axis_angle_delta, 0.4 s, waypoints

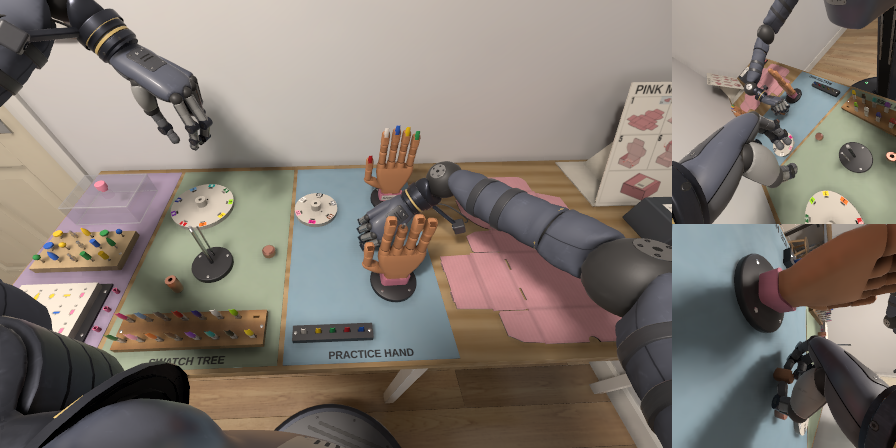R 541 88 8, 21 53 -82, -93 36 0, 8, tips 17 30 106, 18 62 106, 6 44 72, -10 40 64, -21 39 57. L 440 410 276, 0 0 -100, -8 100 0, 28, tips 15 -25 125, 24 -68 125, 7 -69 125, -10 -40 66, -21 -39 60. Base. Head 19 50. Camera 123 25 551, 61 21 -77, 32 -95 0

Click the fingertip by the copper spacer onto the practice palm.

right position: 0.0 0.0 0.0; gripper: 0.5; thumb: 0.0 0.2 0.0; index: 0.0 -0.2 0.0; middle: 0.0 0.0 -0.4; ring: 0.0 0.0 -0.4; little: 0.0 0.1 -0.3
left position: 0.0 0.0 0.0; thumb: 0.0 0.0 0.0; index: 0.0 0.0 0.0; ring: 0.0 0.0 0.0; little: 0.0 0.0 0.0
base: 0.0 0.0 0.0
head: -0.1 0.0
